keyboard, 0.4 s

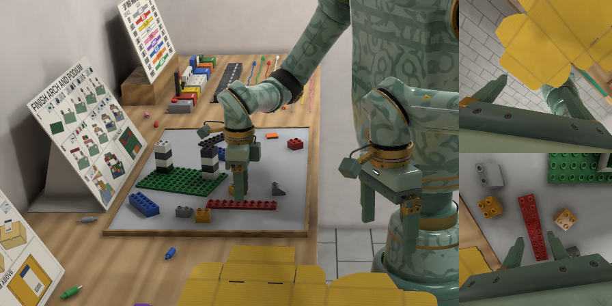R -12 687 1473, -2 100 -1, 17 1 99, 48. L 224 568 1040, 0 100 0, -35 0 94, 110. Base. Camera 736, -2 37 93, 100 6 0

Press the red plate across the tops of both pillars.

R> f20
